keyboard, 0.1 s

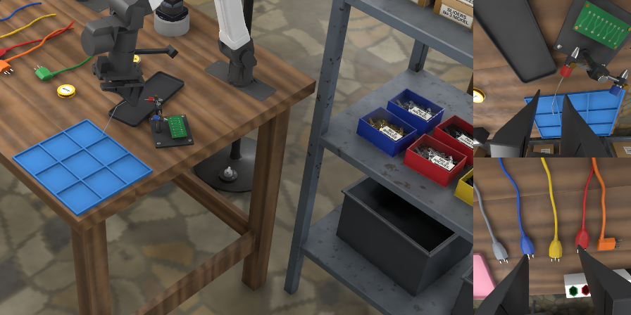R -585 1119 1803, 1 100 4, 78 1 -62, 75. L -169 1147 1475, -15 99 -7, 41 0 -91, 36. Camera 1234, 4 67 74, 100 -7 0

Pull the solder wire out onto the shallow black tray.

L> x9
